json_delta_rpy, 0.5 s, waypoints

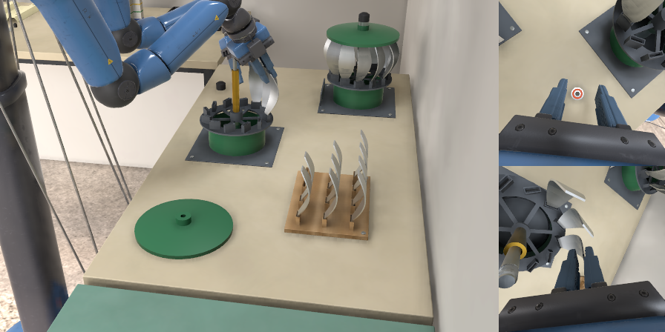R 505 105 197, 44 19 -88, 81 34 48, 13. L 461 325 102, 25 -44 -86, -87 -50 1, 46. Base. Camera 424 -1307 750, 2 87 -50, 100 -3 -1

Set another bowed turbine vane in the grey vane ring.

{"right": {"position": {"x": -2.4, "y": -5.0, "z": 10.4}, "rotation": {"roll": 0.1, "pitch": 0.0, "yaw": -0.4}}, "left": {"position": {"x": -0.1, "y": -0.1, "z": 0.1}}}
